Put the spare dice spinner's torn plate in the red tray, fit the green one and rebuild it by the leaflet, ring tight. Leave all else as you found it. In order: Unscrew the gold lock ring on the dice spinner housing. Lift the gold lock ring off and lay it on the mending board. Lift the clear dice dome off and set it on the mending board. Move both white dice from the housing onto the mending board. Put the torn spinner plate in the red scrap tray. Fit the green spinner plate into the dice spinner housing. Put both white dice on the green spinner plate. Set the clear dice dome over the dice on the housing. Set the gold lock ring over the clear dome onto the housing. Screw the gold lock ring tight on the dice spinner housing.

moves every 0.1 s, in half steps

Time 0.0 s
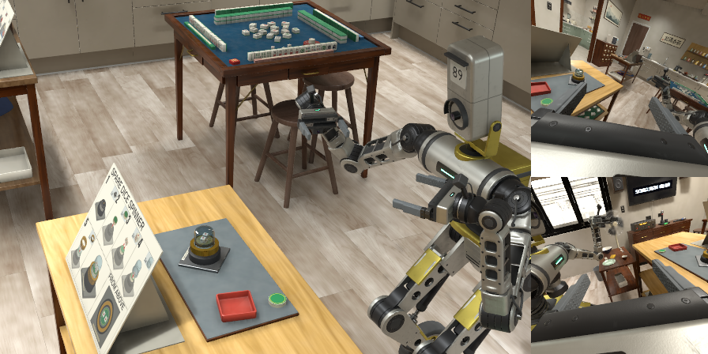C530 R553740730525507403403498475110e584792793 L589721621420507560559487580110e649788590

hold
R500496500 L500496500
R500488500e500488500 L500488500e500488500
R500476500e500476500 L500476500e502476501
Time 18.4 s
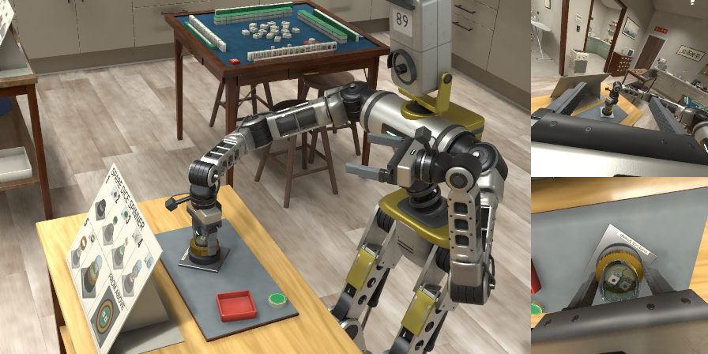C530 R467781643500600501440500580075e498728707 L552676582413507548547487587110e616743559

R499500498500396500500
R498500499500396500500
R498500499498394499500
R499500498498394499500
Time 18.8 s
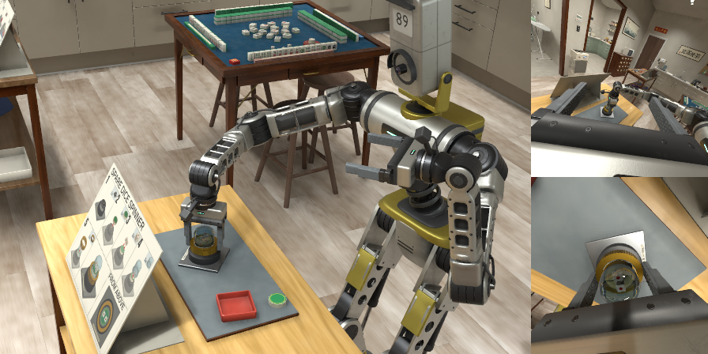C530 R466781643500600500401500514075e497726708 L552676582413507548547487587110e616743559

R499500498500396500500
R499500498500396500500
R499500498500394500500
R499500498500394500500
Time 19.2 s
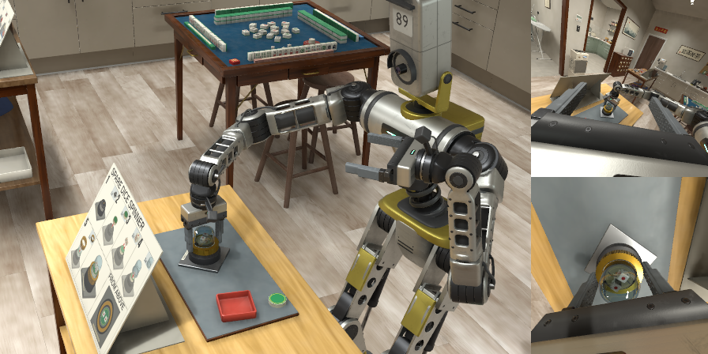C530 R466781643500600501420500439075e497724708 L552676582413507548547487587110e616743560

R501500498500394500500
R501500498500394500500
R501500498500394500500
R501500498500396500500
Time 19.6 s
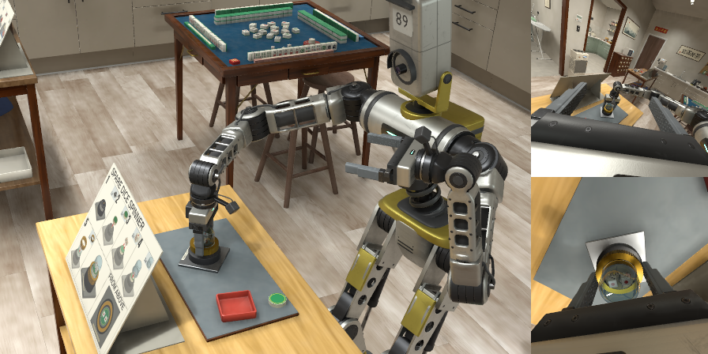C530 R466781643500600500488500401075e496722708 L552676582413507548547487587110e616743559

R501500498500396500500
R501500498500394500500
R501500498500404500500
R501500498500422500500
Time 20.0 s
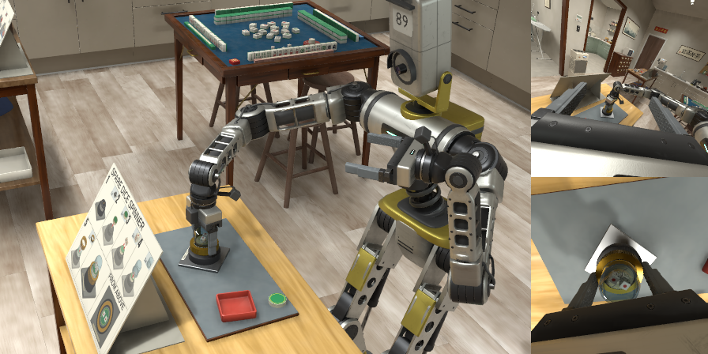C530 R466781643500600500560500420075e496721708 L552676582413507548547487587110e616743559

R500500500500448500500
R500500500500476500500
hold
hold
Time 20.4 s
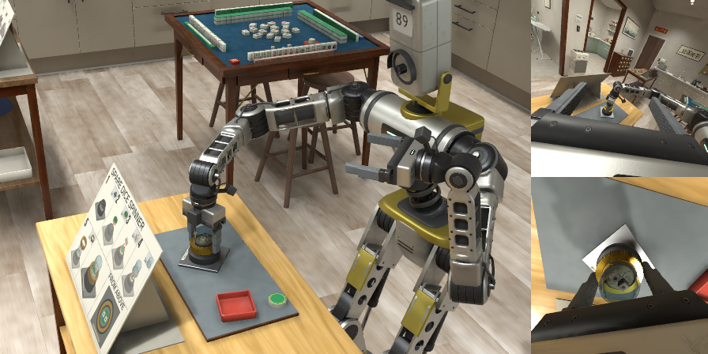C530 R466781643500600500577500436075e496720708 L552676582413507548547487587110e616743559

R501500498500500500510
hold
hold
hold
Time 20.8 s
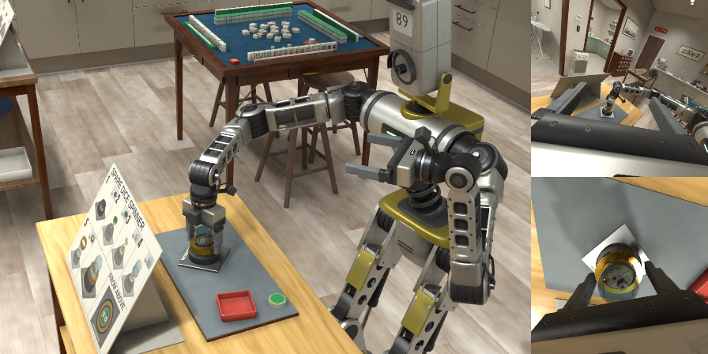C530 R467781643500600500577500436085e496720708 L552676582413507548547487587110e616743559

R499500502500504500500
R499500502500526500500
R500500500500554500500e502510501
R500500500500580500500
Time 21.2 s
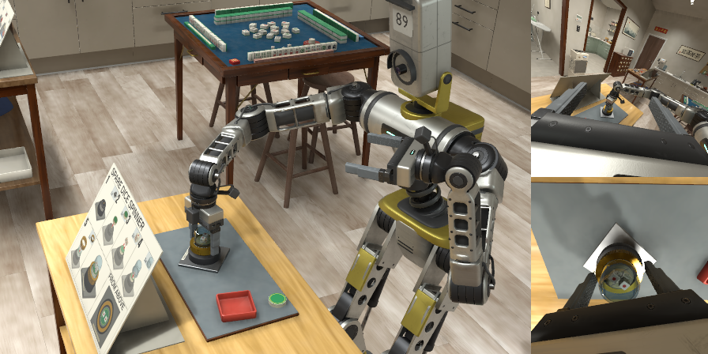C530 R466781643500600500556500417085e496721708 L552677582413507548547487587110e615743559

R500502500500596500500
R500500500500604500500
R500500500500606500500
R500500500500606500500
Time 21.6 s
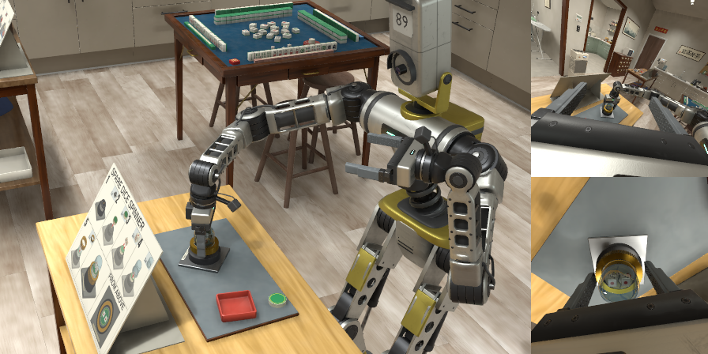C530 R466781643500600500482500402085e497723708 L552676582413507548547487587110e615743559

R500500500500606500500
R500500500500606500500
R500500500500606500500
R500500500500606500500
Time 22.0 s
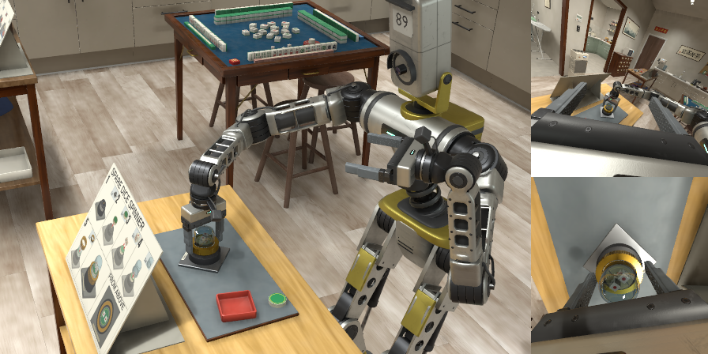C530 R466781643500600501416500445085e497724708 L552676582413507548547487587110e615743559

R500500500498606499500
R500500500498606499500
R500500500500604500500
R500500500500604500500
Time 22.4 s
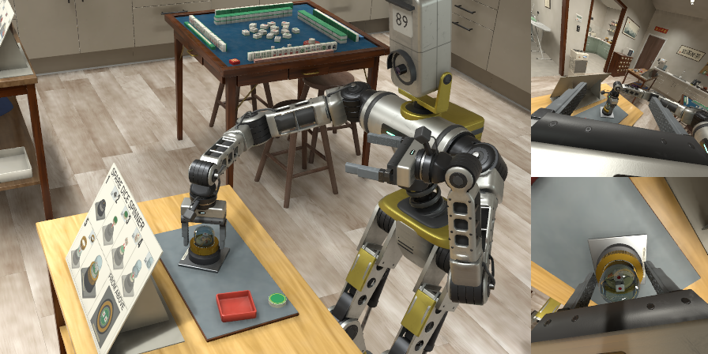C530 R466781643500600500402500521085e497726708 L552676582413507548547487587110e615743559

R500500500500606500500
R500500500500606500500
R500500500501606498500
R500500500500606500500e506516495
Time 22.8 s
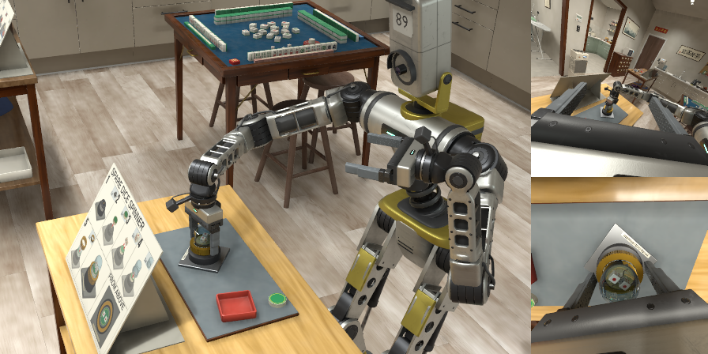C530 R466781643500600500448500585085e498727708 L552676582413507548547487587110e615743559

R500502500500606500500
R500502500500606500500
R500500500500606500500
R500500500501604498500
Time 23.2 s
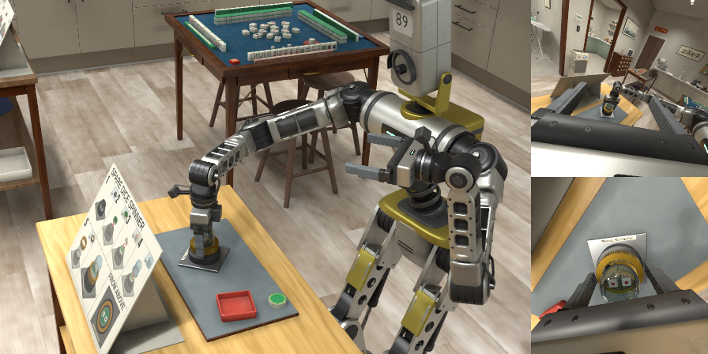C530 R466781643500600500525500597085e499731707 L552676582413507548547487587110e615743559

R500500500501604498500
R500500500502606501500
R500500500500606500500
R500500500500606500500
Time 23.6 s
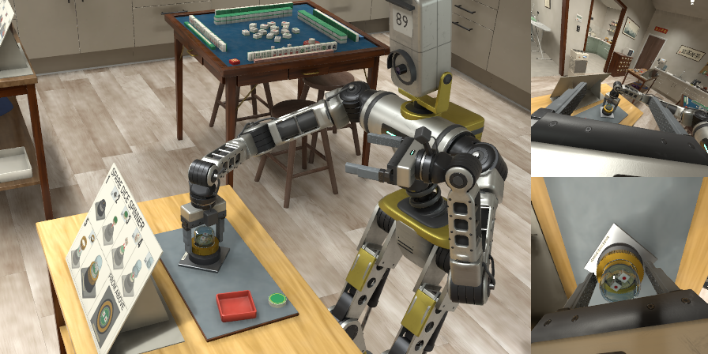C530 R466781643500600500587500550085e500733706 L552676582413507548547487587110e615743559

R500500500500602500500
R500500500500588500500
R500500500500568500500
R500500500500538500500
